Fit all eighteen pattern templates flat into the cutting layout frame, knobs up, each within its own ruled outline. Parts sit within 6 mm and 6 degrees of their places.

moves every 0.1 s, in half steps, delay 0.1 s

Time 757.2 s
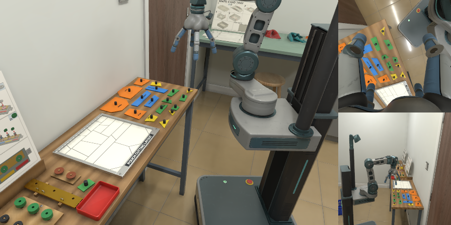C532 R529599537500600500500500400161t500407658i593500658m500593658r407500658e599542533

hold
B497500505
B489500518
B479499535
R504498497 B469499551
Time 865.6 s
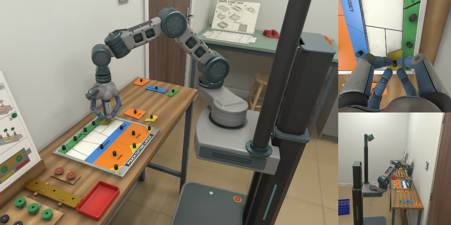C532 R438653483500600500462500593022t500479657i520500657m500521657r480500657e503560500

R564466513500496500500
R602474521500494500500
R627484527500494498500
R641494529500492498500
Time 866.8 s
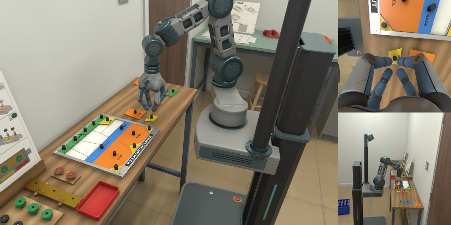C532 R484647492500600500455500589022t500479657i520500657m500521657r480500657e543545509

R500516500
R500534500
R500546500e481514491
R500546500t500504500i495500500m500495500r504500500
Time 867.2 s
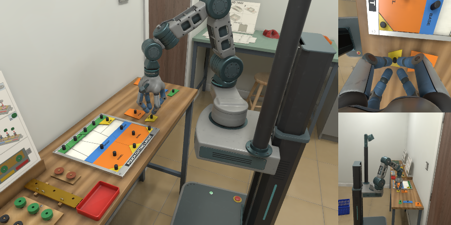C532 R483653492500600500455500589022t500479657i520500657m500521657r480500657e540546508

R502534500
R500522500i495500500m500495500r504500500
Rt500504500i495500500m500495500r504500500
R500504500t500504500i495500500m500495500r504500500
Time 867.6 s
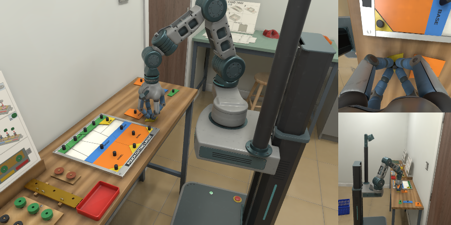C532 R484659492500600500455500589013t500484657i515500658m500515657r484500657e538548507

R500500500t500504500i495500500m500495500r504500500
Rt500500499i498500499m500498499r501500500
Rt500505497i490500494m500490494r509500495
R500492500500498500500t500511494i482500489m500482489r517500490
R500478500t500514492i478500486m500478486r522500486
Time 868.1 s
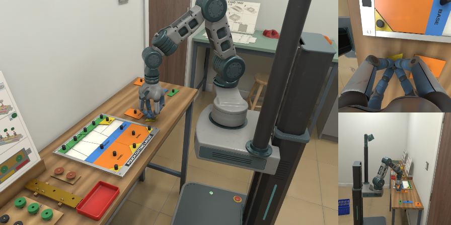C532 R484659492500600500455500589008t500486657i513500657m500513657r486500657e538547507

R496464499500492500500r521500487
R489460495500480500500
R476464489500462500500
R463474483502440500500
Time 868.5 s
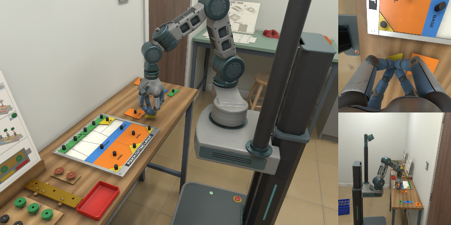C532 R482651492500600500446500584006t500487656i512500657m500512657r487500657e540546508

R455486480502422500500
R451494478500414500500
R450498476500412500500
R450500476500410500500
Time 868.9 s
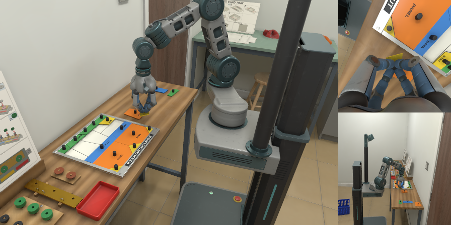C532 R473648487500600500409500542006t500487656i512500657m500512657r487500657e531547506

R448500477500410500500e453520484
R448500477500410500500
R450500476500408502500
R448500475500408502500
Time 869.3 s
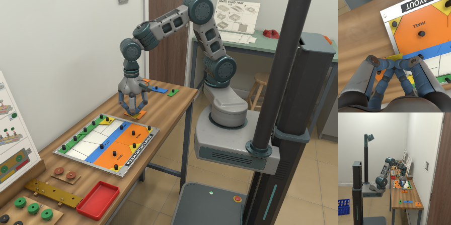C532 R461648482500600500405500470006t500487656i512500657m500512657r487500657e522551503

R448500477500410500500
R448500477500410500500
R450500476500410502500
R450500476500410502500
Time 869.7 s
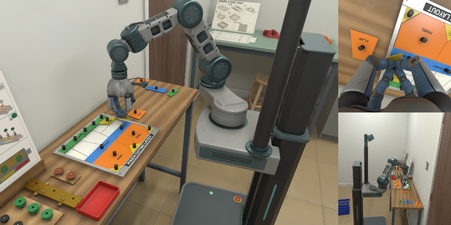C532 R451649478501600500436500423006t500487656i512500657m500512657r487500657e512554499

R448500477500410502500
R448502477500408500500e457524482
R451502478500412500500e459528483
R455502480500416502500
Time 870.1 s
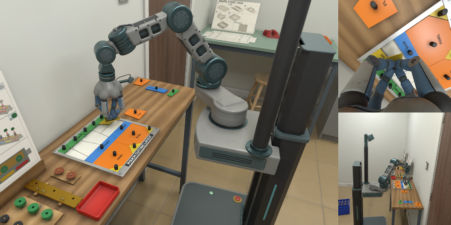C532 R441649473501600500496500400006t500487656i512500657m500512657r487500657e503558495

R461508481500430502500
R472518486500448502500
R483524492500470500500
R494526499500486500500
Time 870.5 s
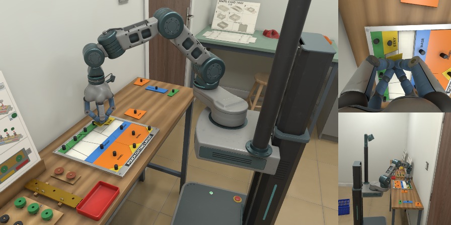C532 R433651470500600500541500409006t500487656i512500657m500512657r487500657e497562492

R498522498t500512494
R500512500500500502500
hold
hold
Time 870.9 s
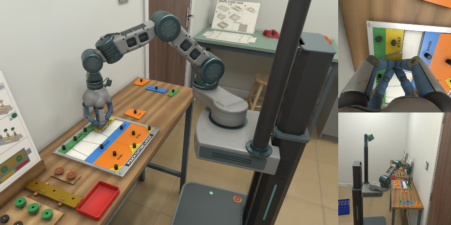C532 R433655469500600500544500410007t500487656i512500657m500512657r487500657e496563492

hold
R502502500500502500500
R502506502500504500500
R500510502
R498512502
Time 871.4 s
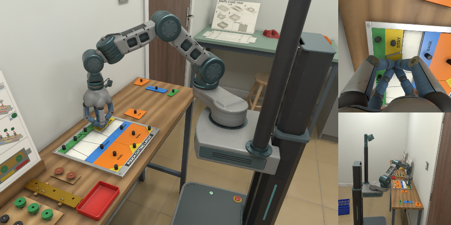C532 R433656470500600500542500409006t500487656i512500657m500512657r487500657e496563492

R497508506
R497504508t500509496i484500491m500484491r516500491
R497502506t500503498i495500497m500495497r506500497
R498502502t500499500i501500500m500501500r499500500
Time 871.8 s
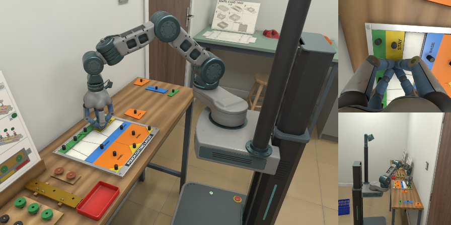C532 R432657470500600500542500409007t500487656i512500657m500512657r487500657e495564492

R500500502t500497500i503500500m500503500r497500500
R500496502t500495500i504500500m500504500r496500500
hold
Rt500498500r498500500
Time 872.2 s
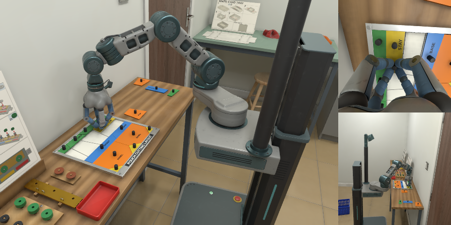C532 R432657471500600500542500409014t500483656i515500657m500516657r483500657e495564492

Ri503500500m500502500
Rt500500501i503500500m500503500r498500500
Rt500499501i503500500
R500492500
R500478500t500499500
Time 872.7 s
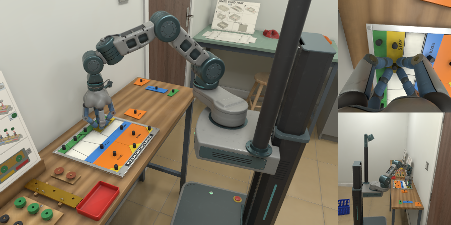C532 R432656471500600500542500409020t500481657i520500657m500520657r480500657e495563492

R505466509500504500500t500499500
R515462524500508500500m500501500
R529466549500518500500
R543474577500528500500
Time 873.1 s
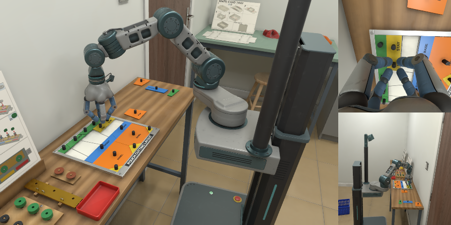C532 R435649476500600500536500407021t500480657i520500657m500520657r480500657e500559496

R556484597500534498500
R561494609500538498500e568478557
R563500611500540500500e566484554
R564500612500542500500e567484551
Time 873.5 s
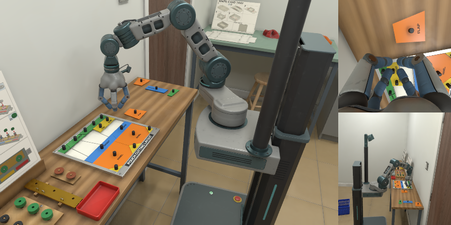C532 R448648497500600500510500400022t500480657i520500657m500521657r480500657e514554507

R564498612500540498500
R564500612500540498500
R564500612500540500500
R563500611500540500500
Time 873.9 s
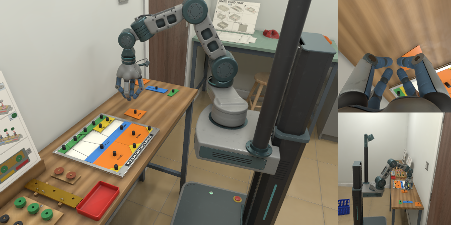C532 R461647521499600500480500402022t500480657i520500657m500521657r480500657e527551516

R563500611500540498500
R561500611500542498500
R561500611502540500500
R563500611502540500500
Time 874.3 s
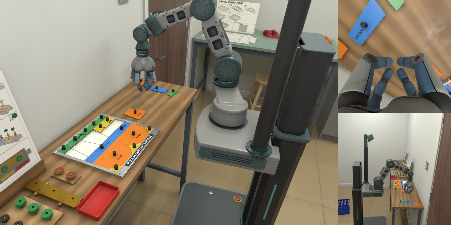C532 R475647544500600500453499412022t500480657i520500657m500521657r480500657e536549524

R558500601500536500500
R550500588500532500500e528510530
R537500564502522498500
R521500536502514500500
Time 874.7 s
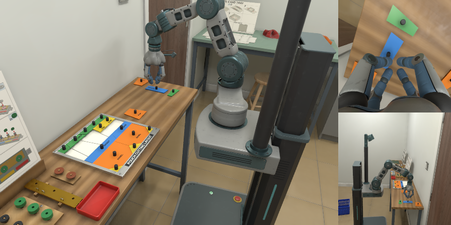C532 R486647563500600500433500426022t500480657i520500657m500521657r480500657e542551530

R506500513
hold
hold
hold
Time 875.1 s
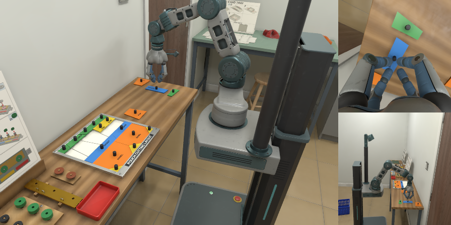C532 R487647564500600500432500427022t500480657i520500657m500521657r480500657e543551531

R500516500
R500532502
R500544502
R500546500t500504500i496500500m500496500r504500500
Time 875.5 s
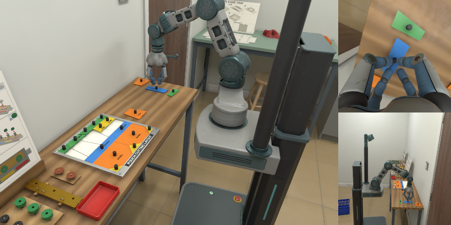C532 R487654564500600500432500427022t500480657i520500657m500521657r480500657e541552532

R502536498
R502522500t500505500i496500500m500496500
R500510500t500505500i496500500m500496500r504500500
Rt500505500i496500500m500496500r504500500
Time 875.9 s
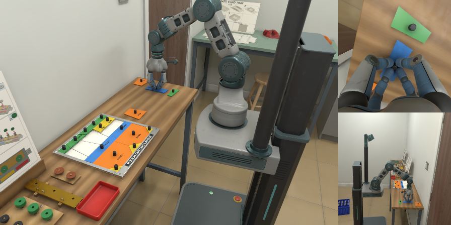C532 R487659564500600500432500427013t500485657i516500657m500517657r484500657e539554533

Rt500505500i496500500m500496500
Rt500501500i499500500m500499500r499500500
Rt500505497i492500496m500491496r508500496
R500492500t500511493i484500490m500483490r516500490
R500478498t500515491i478500487m500477486r522500487
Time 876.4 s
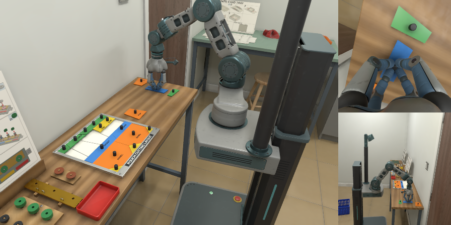C532 R487658564500600500432500427008t500487657i514500657m500515658r486500657e539553533

R494464489500506500500
R488458473500514498500t500513492i480500488m500479487r520500488
R477464449500524498500
R463474420500538500500
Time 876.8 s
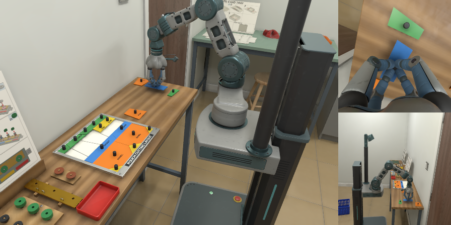C532 R485651560500600500427500432006t500489656i512500657m500514657r487500656e540550529

R454486397500548500500
R448494386500554500500
R448498382498558500500
R447500380498558500500e467502464
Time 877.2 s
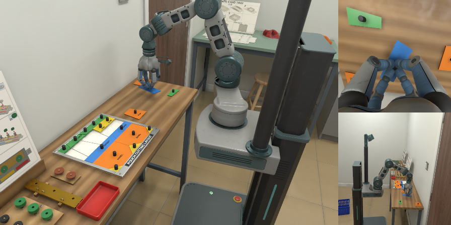C532 R475649539500600501408500461006t500488656i512500657m500514657r487500656e535548521

R448500382498558500500e461506465
R448500382500558500500e456506461
R446500382500558500500e452510460
R445500380498558500500
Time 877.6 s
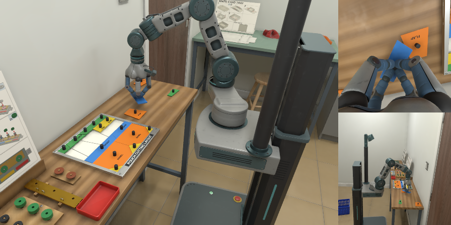C532 R462649511500600501400500507006t500488656i512500657m500514657r487500656e526550513

R448500382498558500500
R448500382498558500500
R448500384500556502500
R453502391500554502500
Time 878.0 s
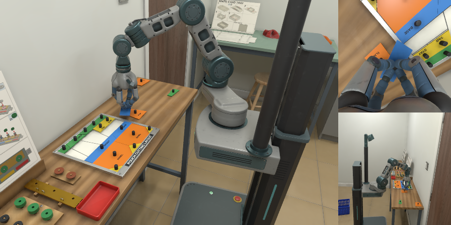C532 R451649486500600500411500546006t500488656i512500657m500514657r487500656e514552503

R459508409498546500500
R471518435498534500500
R483526462500520502500
R492528485500508502500
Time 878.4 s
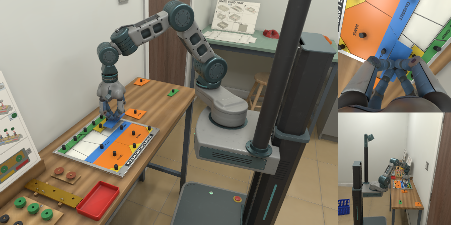C532 R445651472501600500425500567006t500488656i512500657m500514657r487500656e505556495

R497522496
hold
Rt500512493m499478486
hold
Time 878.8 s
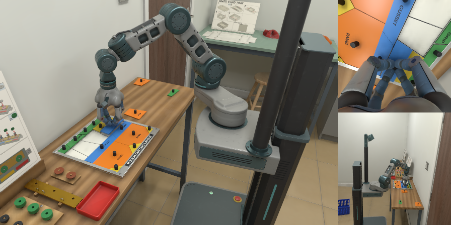C532 R444655471500600500427500568006t500488656i512500657m500514657r487500656e504557494

hold
R500502500500502500500
R500504498
R500508498500502500500
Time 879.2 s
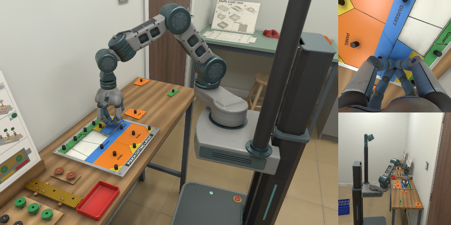C532 R444655471500600500427500568006t500488656i512500657m500514657r487500656e504557494

R500510500
R503508504
R503504506t500509495i485500491m499483490r515500492
R501502504t500503498i495500497m500494497r505500497
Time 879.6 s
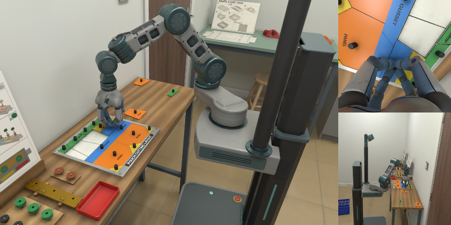C532 R445657472500600500427500569007t500488656i513500657m500514657r487500656e504557494

Rt500499500i501500500m500501500r499500500
R500498500t500497500i503500500m500503500r497500500
R500496500t500495500i505500500m500505500r495500500
R500496500
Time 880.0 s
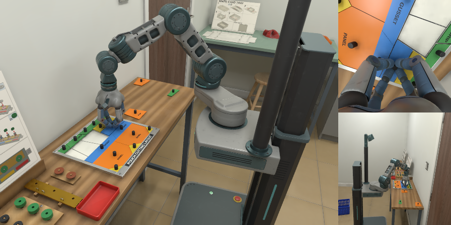C532 R445657472500600500427500569015t500484657i516500657m500518657r483500656e504557494

R500498500m500502500r498500500
Rt500497500i502500500m500501500r498500500
Ri502500500m500501500
Rt500498501r498500501
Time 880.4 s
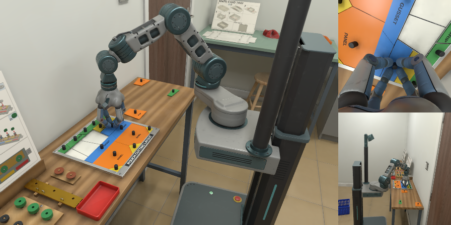C532 R445657472500600500427500569019t500481657i519500657m500519657r481500656e504557494

R500492500i501500501
R500478502i501500501
R507466509m500501500
R517462524
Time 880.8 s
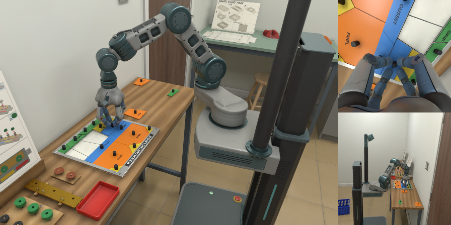C532 R445653472500600500427500569021t500480658i520500658m500520657r480500657e506555495

R534466546e547484532
R552476570
R566486588
R571494595
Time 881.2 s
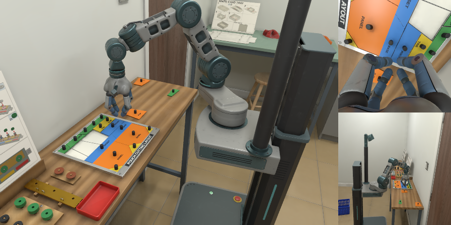C532 R455647486499600500427499569022t500480658i521500658m500521657r480500657e518551503

R574498599
R576498601
R576500603
R576500603
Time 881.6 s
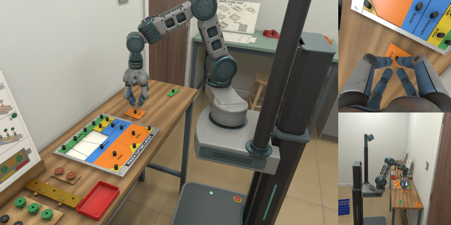C532 R471647506499600500427500569022t500480658i521500658m500521657r480500657e534546512

R576500601
R576500601500498498500
R576500603
R574500603
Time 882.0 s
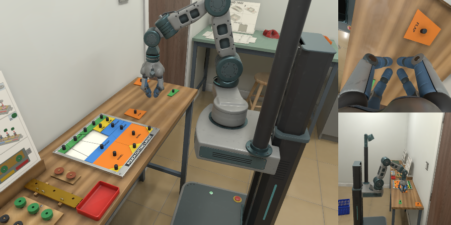C532 R489647530500600499427500568022t500480658i521500658m500521657r480500657e548544517

R574500601
R574500599
R569500592e542504514
R559500579502500500500
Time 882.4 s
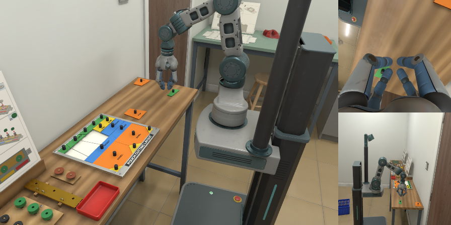C532 R504647550500600499427500568022t500480658i520500658m500521657r480500657e558544521

R544502557
R522502531
R508502515
hold
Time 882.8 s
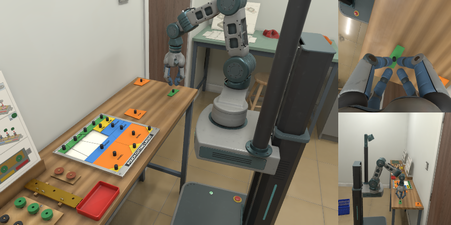C532 R509647556500600500427500568022t500480658i521500658m500521657r480500657e560545522

hold
R500500498
hold
R500502500
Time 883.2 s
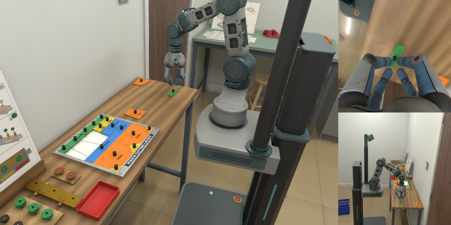C532 R509647556500600500427500568022t500480658i521500658m500521657r480500657e560544522

R500516500
R500532500
R500544500
R500546500t500505500i494500500m500496500r505500500
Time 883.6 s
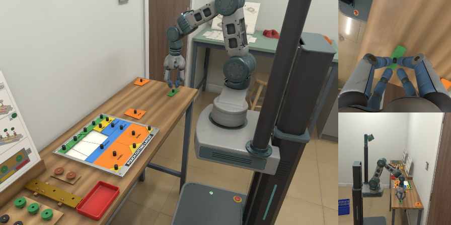C532 R509653556500600500427500568022t500480658i521500658m500521657r480500657e558546524

R500536500
R500522500t500505500m500496500r505500500
R500510500t500505500i494500500m500495500r505500500
Rt500505500i494500500r505500500
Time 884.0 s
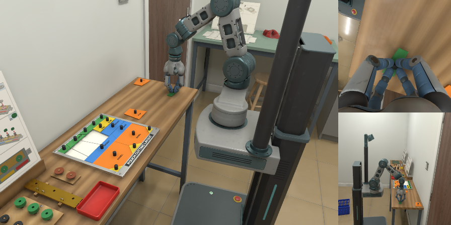C532 R509659556500600500427500568012t500486658i515500658m500516657r485500658e555547526

Rt500506500i499500500m500495500r503500500
R500500500t500503498i495500497m500496498r505500497
Rt500508495i486500492m500488493r514500492
R500492500t500513491i477500486m500480487r521500487
R500476498t500515491i476500485m500478486r523500486
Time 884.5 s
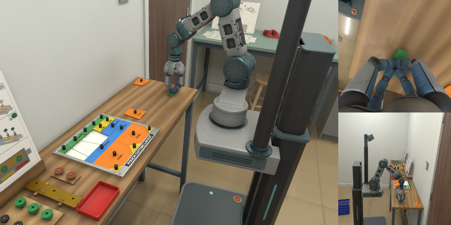C532 R509659556500600500427500568008t500488658i513500658m500514657r487500657e555547526

R492464489500496500500i477500486
R480460474500490500500m500479488r522500487
R463464449500482500500
R445474421500472500500
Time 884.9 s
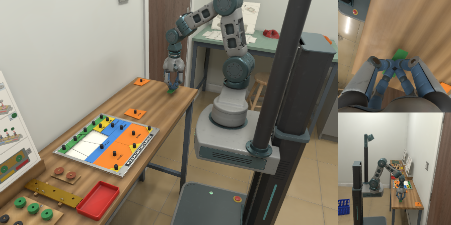C532 R506651553500600500424500564006t500488657i512500657m500514657r487500657e557545522

R432486400500466500500
R424494389500462498500
R422498383498460498500
R419500382498458500500
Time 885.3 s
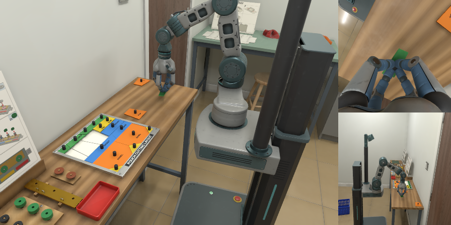C532 R492649532500600501410500543006t500488657i512500657m500514657r487500657e549544517

R420500384498458500500e436512476
R420500384500458500500e431514471
R420500384500460502500e426516464
R420500384498460502500e424514462
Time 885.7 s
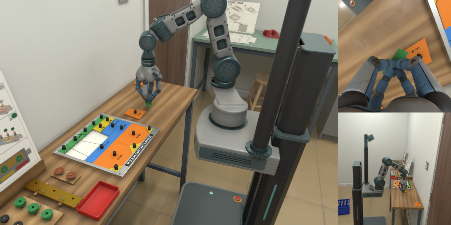C532 R475649508501600501401501514006t500488657i512500657m500514657r487500657e534547511

R422500383498460500500e421520456
R420500384500458500500
R420500384500458502500
R420500384498460502500
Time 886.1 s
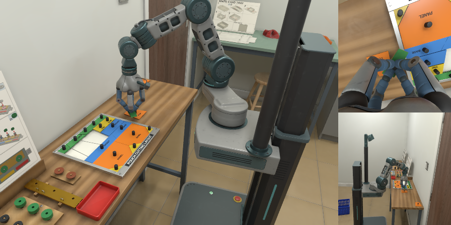C532 R456649480501600501402501481006t500488657i512500657m500514657r487500657e517551501

R420500384498460500500
R420500384500460500500
R422502383500460502500
R422500383498460502500e423548426
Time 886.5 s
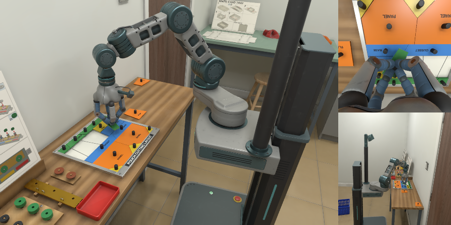C532 R441649459501600500410501456006t500488657i512500657m500514657r487500657e499558486

R422500387498460502500
R425504393500462502500
R437510410500468502500
R457518433498478502500
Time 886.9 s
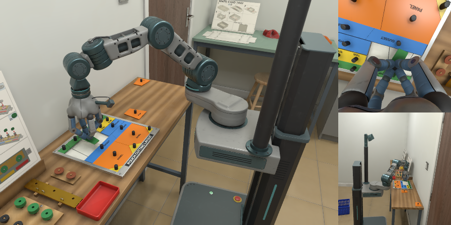C532 R423650433501600501428501431006t500488657i512500657m500514657r487500657e483569470

R475524465498486502500
R488528487
R496522499
R500510500
